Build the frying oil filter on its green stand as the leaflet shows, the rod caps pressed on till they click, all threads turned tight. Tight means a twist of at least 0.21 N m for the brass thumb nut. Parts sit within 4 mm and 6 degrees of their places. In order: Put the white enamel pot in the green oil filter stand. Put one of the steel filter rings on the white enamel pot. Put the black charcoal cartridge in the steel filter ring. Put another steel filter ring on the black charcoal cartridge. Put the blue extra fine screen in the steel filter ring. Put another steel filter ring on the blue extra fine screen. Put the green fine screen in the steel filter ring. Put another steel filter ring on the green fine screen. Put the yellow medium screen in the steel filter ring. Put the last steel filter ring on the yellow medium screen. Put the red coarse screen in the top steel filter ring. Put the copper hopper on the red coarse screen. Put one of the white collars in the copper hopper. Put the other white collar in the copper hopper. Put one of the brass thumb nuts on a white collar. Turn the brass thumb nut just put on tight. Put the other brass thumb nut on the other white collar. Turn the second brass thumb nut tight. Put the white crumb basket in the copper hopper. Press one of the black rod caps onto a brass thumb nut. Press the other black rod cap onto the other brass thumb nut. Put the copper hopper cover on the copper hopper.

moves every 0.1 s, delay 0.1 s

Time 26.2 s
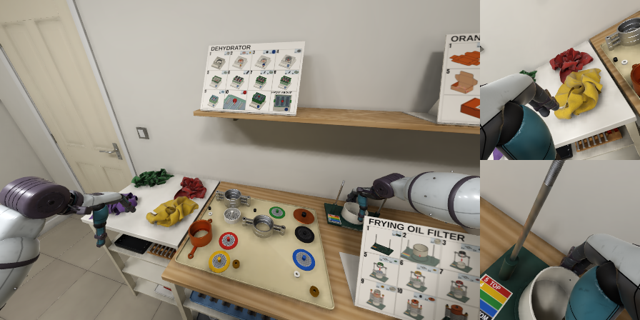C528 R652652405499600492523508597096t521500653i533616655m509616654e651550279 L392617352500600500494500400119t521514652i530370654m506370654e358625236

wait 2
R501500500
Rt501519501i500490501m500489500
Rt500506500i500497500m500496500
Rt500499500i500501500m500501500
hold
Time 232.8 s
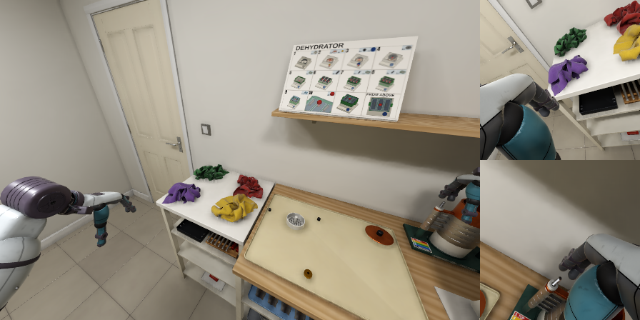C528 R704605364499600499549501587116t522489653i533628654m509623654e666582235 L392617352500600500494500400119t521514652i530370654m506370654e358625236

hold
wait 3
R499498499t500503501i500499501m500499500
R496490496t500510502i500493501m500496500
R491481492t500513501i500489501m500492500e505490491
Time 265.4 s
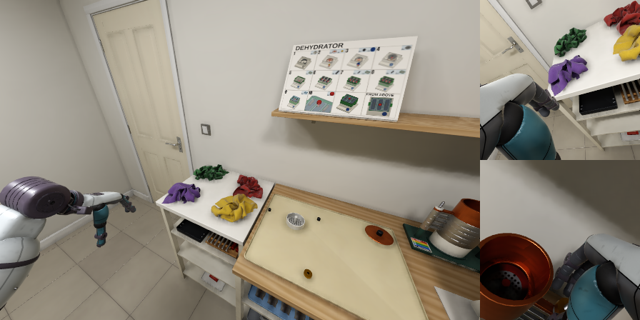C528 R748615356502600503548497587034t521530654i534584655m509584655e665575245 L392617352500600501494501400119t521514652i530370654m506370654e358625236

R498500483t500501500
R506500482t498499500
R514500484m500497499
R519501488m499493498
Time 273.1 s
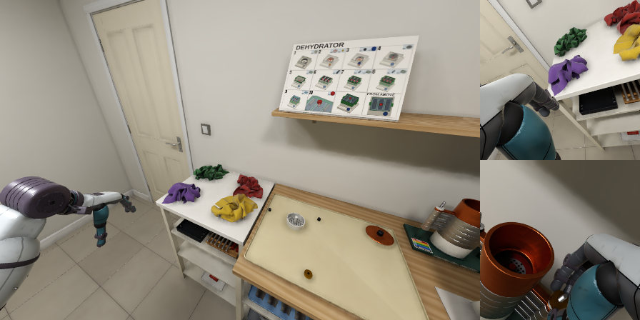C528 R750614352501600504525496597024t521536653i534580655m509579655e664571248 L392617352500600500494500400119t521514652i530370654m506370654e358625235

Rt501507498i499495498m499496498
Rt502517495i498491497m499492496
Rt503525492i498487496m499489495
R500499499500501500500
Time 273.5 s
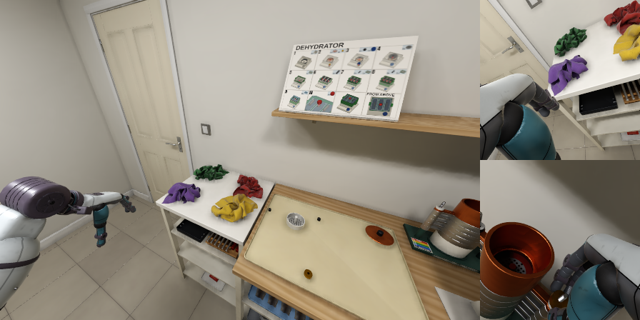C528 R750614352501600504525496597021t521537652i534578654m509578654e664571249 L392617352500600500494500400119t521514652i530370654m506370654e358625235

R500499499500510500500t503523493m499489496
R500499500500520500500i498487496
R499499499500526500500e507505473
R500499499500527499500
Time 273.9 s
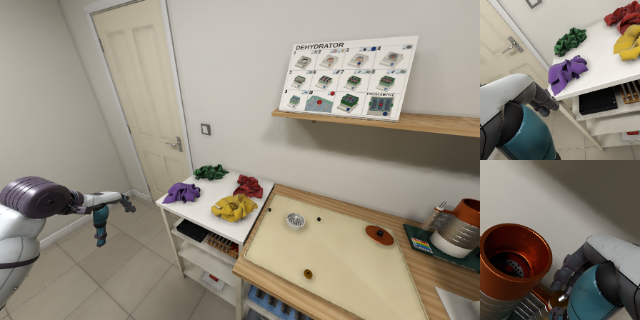C528 R750614352501600503541497591019t519538652i534577654m508578654e666573242 L392617352500600500494500400119t521514652i530370654m506370654e358625235

R500499499500527499500
R500499500500527500500
R500499500500528500500
R500499500500528500500
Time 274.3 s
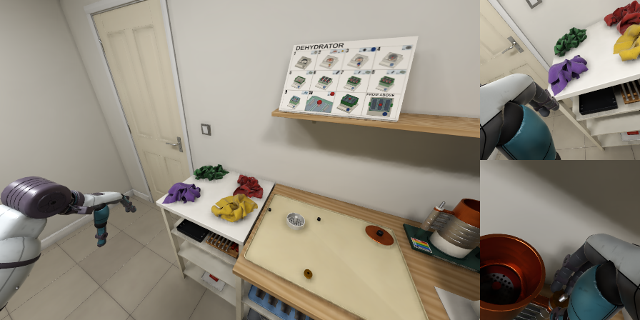C528 R750614352502600503568497573019t518538652i534577654m508578654e667574238 L392618352500600500494500400119t521514652i530370654m506370654e359625236

R500499500500527499500
R500499499500526499500t508522493i498490497
R500499499499518499500
R500499500499509500500
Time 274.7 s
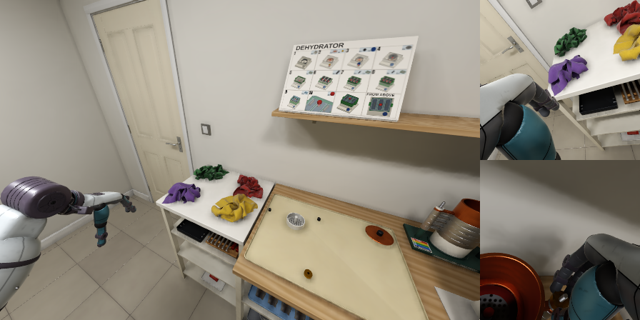C528 R750615352503600502592496540018t517539652i534576654m508577654e666575242 L392617352500600500494500400119t521514652i530370654m506370654e358625236

R500499499t510521494
hold
hold
Rt505511497i499495498m500494497
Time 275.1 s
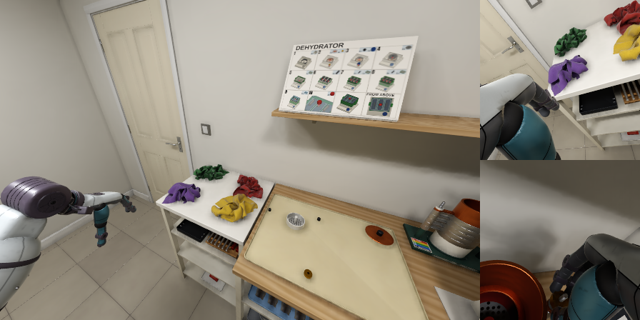C528 R750614352503600501593496537017t518539652i534576654m508577654e666575242 L392617352500600500494500400119t521514652i530370654m506370654e358625236

Rt500501500i500499500m500499500
Rt499499500i500501500m500501500
hold
Rt500499500i499501500
Rm500501500
Rt500497500i499503500m500503500
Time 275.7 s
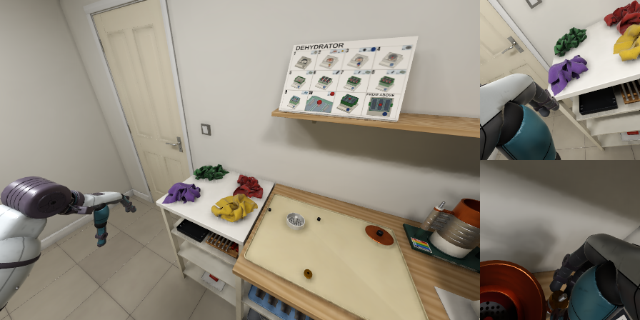C528 R750614352503600501593496536022t518536652i535579655m508579655e666575243 L392618352500600500494500400119t521514652i530370654m506370654e359625236

Ri500503499
hold
Rt500500499
R500500500500492500500
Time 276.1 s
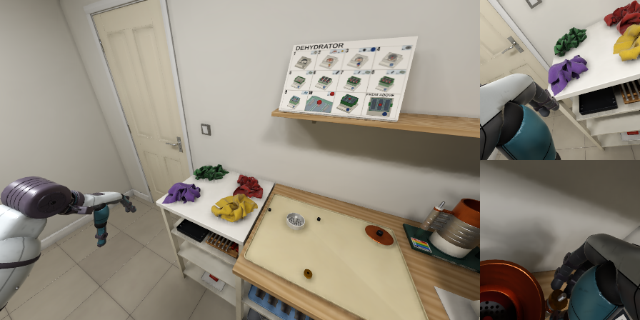C528 R750614352503600501593497536028t517534652i535582654m508582655e666575243 L392618352500600500494500400119t521514652i530370654m506370654e359625236

R500500500500475500500i500499501
R501500499500463500500t501500501i500500501m500501500e507493482
R502500498501460501500t502499501i499501500
R502500499501462501500t503499501i499501500m501501500
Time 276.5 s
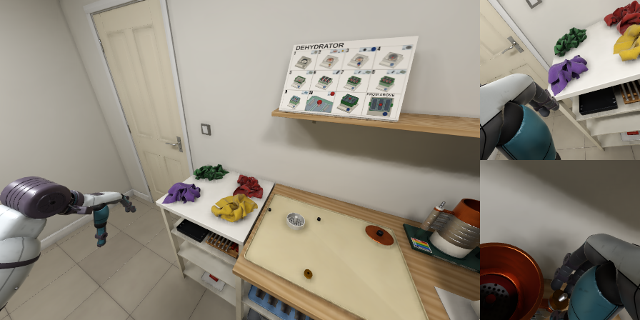C528 R750614352503600501575497566028t518534652i535582655m508582655e667574239 L392617352500600500494500400119t521514652i530370654m506370654e359625235

R501499501501464501500
R500499502501465501500
R500500501501470501500t501502501i500497500m500497500
R500500501501482501500t501504501i500495500m500494500
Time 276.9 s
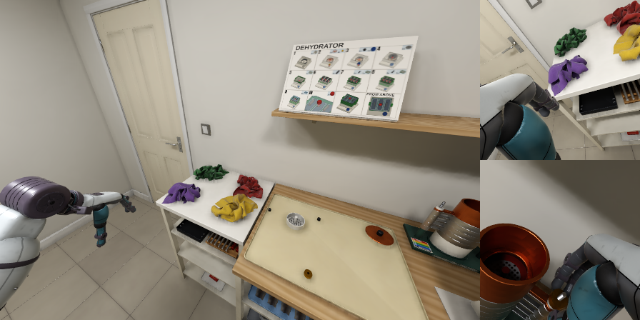C528 R751614352501600503535497594029t520533653i534583655m509583655e666572243 L392617352500600500494500400119t521514652i530370654m506370654e358625235

R500500500500494500500t501504500i500495500
Rt501506500i500495500m500494500
Rt501504499i500498500m500498499
Rt501513497i499494498m500494497
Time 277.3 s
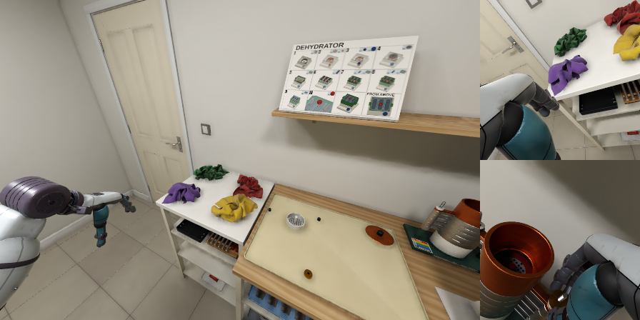C528 R751614352501600504525496597022t521537654i534579655m509579656e665570248 L392617352500600500494500400119t521514652i530370654m506370654e358625235

R499500500500504500500t502521493i498490496m499490495
R499499500500514500500
R499499499500522500500t502520494i498490497m499489496
R499499500500526500500t503521494i498489497e506502475
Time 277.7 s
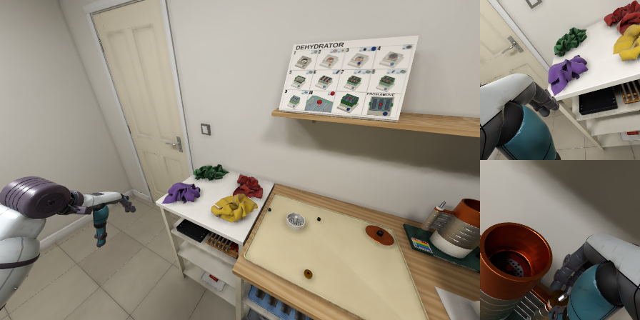C528 R750614352501600503537497593018t520539653i534578654m509577654e665571245 L392617352500600500494500400119t521514652i530370654m506370654e358625235

R500499500500527500500
R500499500500527500500t507520494
R500499499501528499500t508519495i498491498
R500499499500528499500t509517495i498492498m500490496
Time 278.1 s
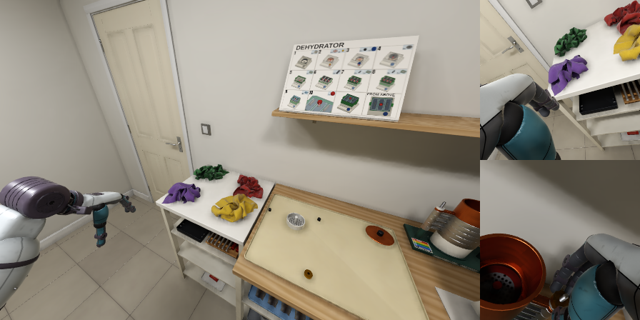C528 R750614352502600503571497570018t516539653i534576654m509578655e668572237 L392617352500600500494500400119t521514652i530370654m506370654e358625235

R500499499500528500500i498493498
R500499500500528500500t510515496m500491496
R500499500500524499500t510514497
R500499499499514499500t511514497i498494498m499491497
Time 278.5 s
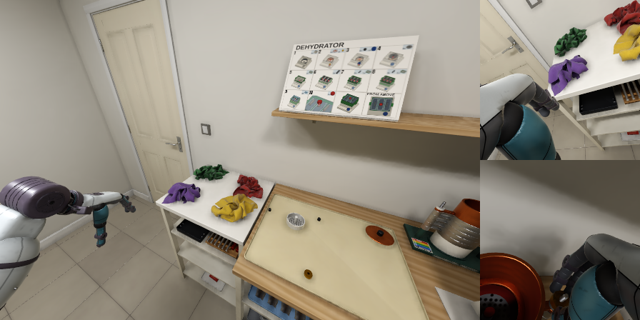C528 R750614352503600503590496544018t516539653i535576655m509578655e667573239 L392617352500600500494500400119t521514652i530370654m506370654e358625235

hold
Rt512514497
Rt512513497
Rt509511497i498494498m500494497
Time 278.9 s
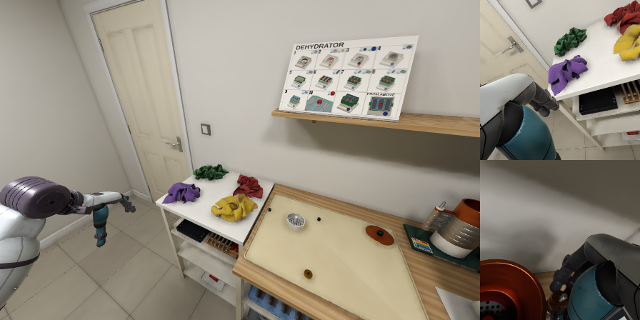C528 R750614352504600501593496537019t519538653i535578655m509576655e666573241 L392617352500600500494500400119t521514652i530370654m506370654e358625235

Rt501505499i499496499m500499499
Rt497500500i500499500m500502501
Rt497500500i500499500m500503501
Rt499499500i500500499
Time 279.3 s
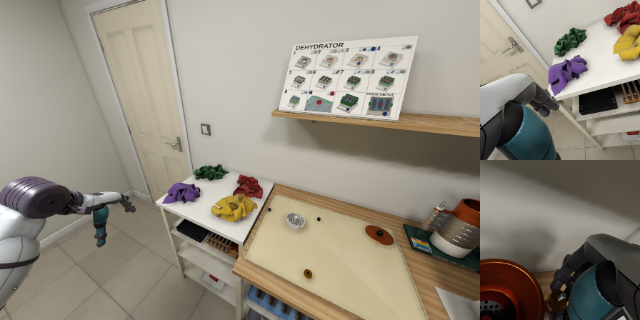C528 R750614352504600501593496537021t518537653i535580655m509578655e666573241 L392617352500600500494500400119t521514652i530370654m506370654e358625235

Rm500502500
Rt500498500i500502500m500503500
Rt501495500i500505500m500505500
Rt502496500i499504500
Rt503498500i499502500m500502500
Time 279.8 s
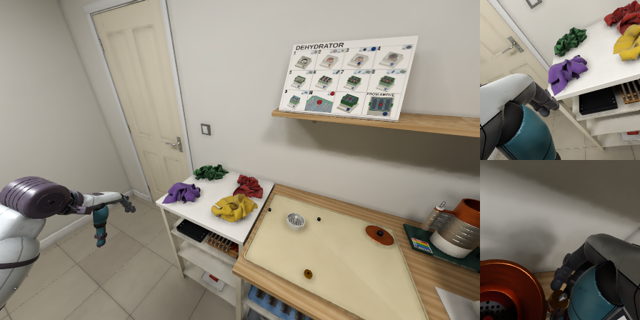C528 R750614352504600501593496537029t518534653i535583655m509583655e666573241 L392617352500600500494500400119t521514652i530370654m506370654e358625235

R500500500500499500500i499499500
R500500500500486501500t502500500
R501500499500470501500
R502499498500461500500e505492484
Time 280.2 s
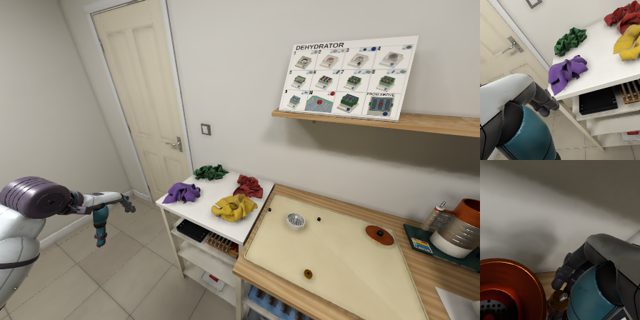C528 R750614352503600501588497548030t521533653i534583655m509584655e667573239 L392617352500600500494500400119t521514652i530370654m506370654e358625235

R502499497501461500500
R502499499501463501500
R502501500501464501500
R502500501501465501500t500501500i500499500m500498500
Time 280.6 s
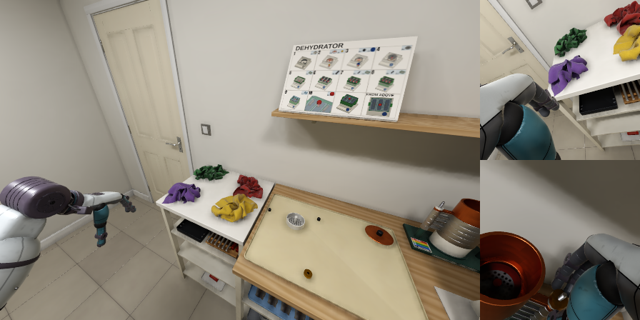C528 R750614352502600502557497582030t521533653i533583655m509584655e668571239 L392617352500600501494501400119t521514652i530370654m506370654e358625236

R501500500501475500500t500505500i500495500m500495500
Rt500506500i500495500m500494500
Rt500505500i500494500m500494500
Rt500502499i500498499m500498499
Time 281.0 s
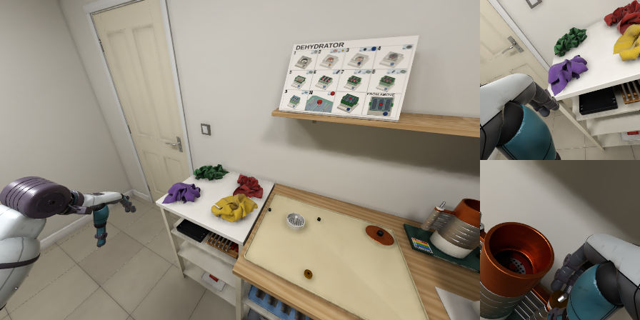C528 R750614352501600504525496597023t521536654i534580655m509579655e665569247 L392617352500600500494500400119t521514652i530370654m506370654e358625235

Rt501511497i499493498m500495497
Rt502519494i498489496m500491495
R500499500499507500500t502521493i498488496m500490495
R500499500500517500500t502515495i499491497m500494497
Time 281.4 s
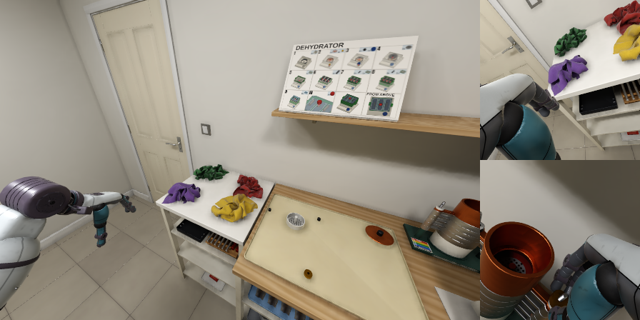C528 R750614352501600504526496597020t521538653i534579655m509577654e665569247 L392617352500600500494500400119t521514652i530370654m506370654e358625235

R499499499500525500500
R499499499501527500500t504516496m499493498
R499499500501527500500t506518495i498491497m499491497
R499499500500527500500t508520494i498490497m499489496e503497490
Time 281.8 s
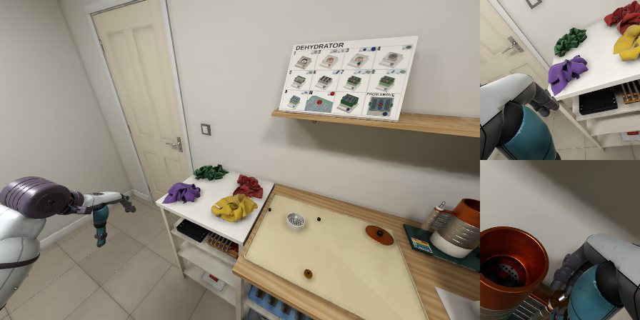C528 R750614352502600503556497583019t517539652i535578654m509579654e668572238 L392617352500600501494501400119t521514652i530370654m506370654e358625236

R499499501500528499500t509522493i497488497m499488495
R499499501500528499500t511522493
R499498501500528500500m500490496
R499498501499527500500t514521494i497490496m500491496
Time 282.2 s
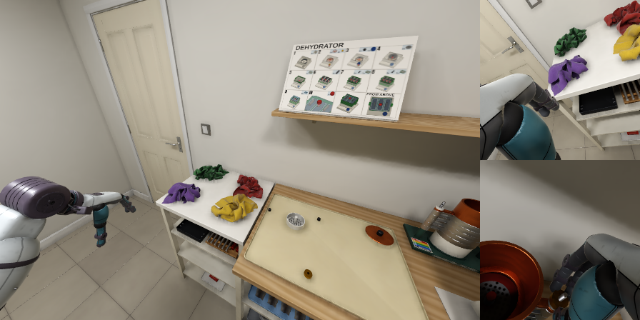C528 R750614352503600503580496560017t514540652i535577654m508577654e668571237 L392617352500600500494500400119t521514652i530370654m506370654e358625235

R500499500499520500500
R500499499499510499500t511519494i497492497
hold
Rt512520494m500487495
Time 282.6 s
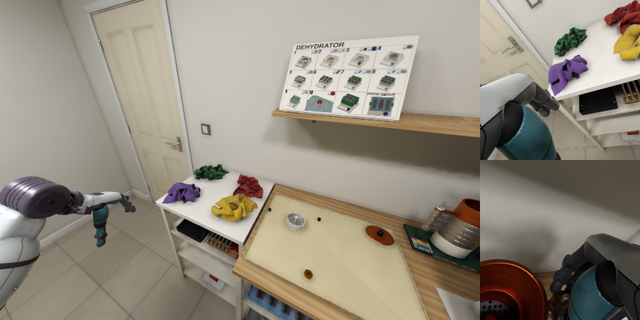C528 R750614352503600502593497538017t517540652i534576654m509579654e667571240 L392617352500600500494500400119t521514652i530370654m506370654e358625235

R501499498500501500500
hold
hold
hold
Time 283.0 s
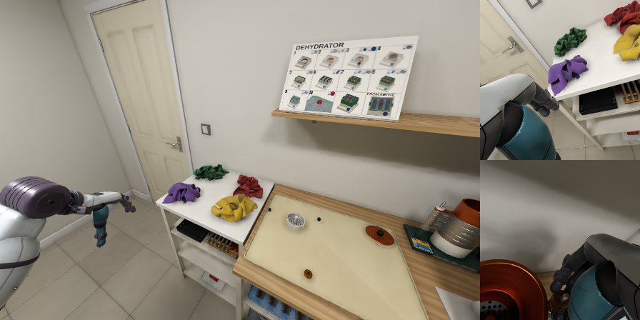C528 R750614352503600501593496537018t518540652i534576654m509579655e667571241 L392617352500600500494500400119t521514652i530370654m506370654e358625235

Rt512520494i497490497
hold
hold
hold
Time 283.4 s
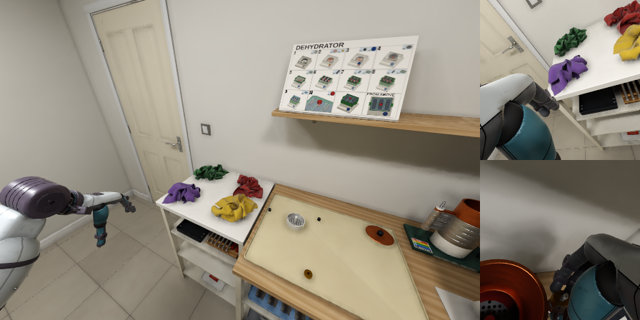C528 R750614352503600501593496537018t519540652i534577654m509579654e667571241 L392617352500600500494500400119t521514652i530370654m506370654e358625235

Rt510516495i498492497m499490496
Rt504506499i499497499m500496499
Rt499500500i500501500m500501500
Rt500499500
Rm500501500
Rt501499500i499501500
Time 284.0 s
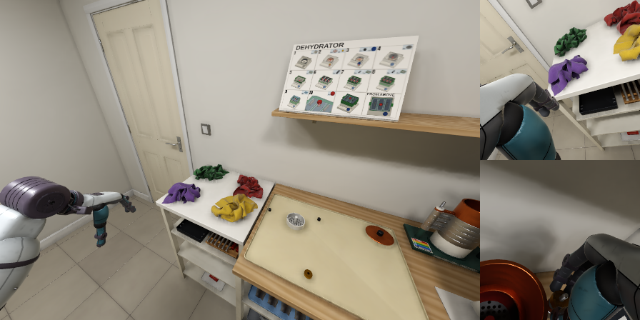C528 R750614352503600501593496537022t518538653i535579654m509581655e667571241 L392617352500600500494500400119t521514652i530370654m506370654e358625235

Rt501498500i499502500m500502500
Rt501497500i499503500m500503500
Rt500497500
Rt500499500
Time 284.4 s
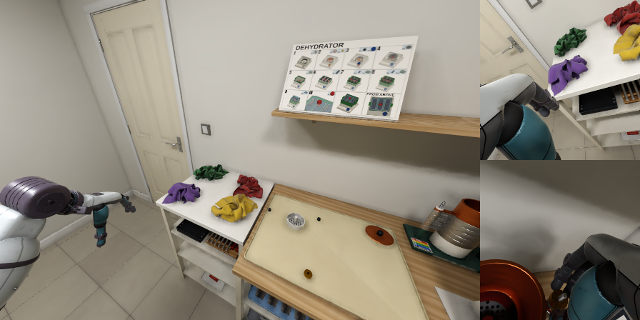C528 R750614352503600501593496536027t519535653i534582655m509583655e667571241 L392617352500600500494500400119t521514652i530370654m506370654e358625235

R500500500500498500500
R500500500500485500500
R501500500500470500500
R502500498500462501500e504493486
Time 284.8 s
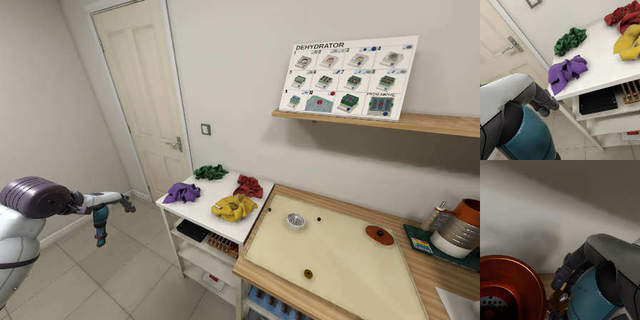C528 R750614352503600501588496548028t519535653i534582655m509584655e667571239 L392617352500600500494500400119t521514652i530370654m506370654e359625235

R501500498501461501500t501499501
R502499499501463501500t502498501
R501500501501464501500i500501500
R501501501501465501500t501501500i499500500m500498500
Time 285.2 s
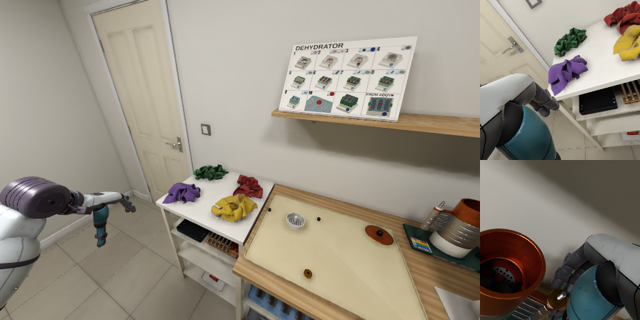C528 R750614352502600502552497586030t520533653i534583655m509584655e668570238 L392617352500600501494501400119t521514652i530370654m506370654e358625236

R500500501501475500500t501505500m500495500
R500500500500488500500t501506500m500494500
Rt500505500m500494500
Rt500501499m500497499
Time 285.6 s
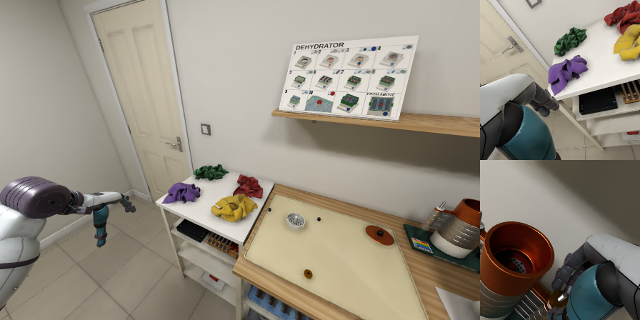C528 R751614351501600503525496597023t522537654i533583655m509579655e666568246 L392617352500600500494500400119t521514652i530370654m506370654e358625235

Rt501509497i500495499m500495497
Rt501517495i500491498m499491496
Rt502522493i499489497m499489495
Rt501517495i499493498m500492497
R500499500500508500500i499493498m500492497
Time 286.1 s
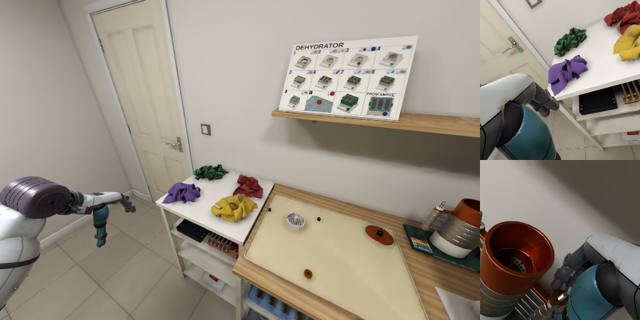C528 R751614351501600503525497597019t522540653i534581654m509577654e665568247 L392617352500600500494500400119t521514652i530370654m506370654e358625235

R499499501500518500500i499492498
R498499500500525500500
R499499500501527500500t503516495
R499499500501527500500t506517495m499490496e505497483
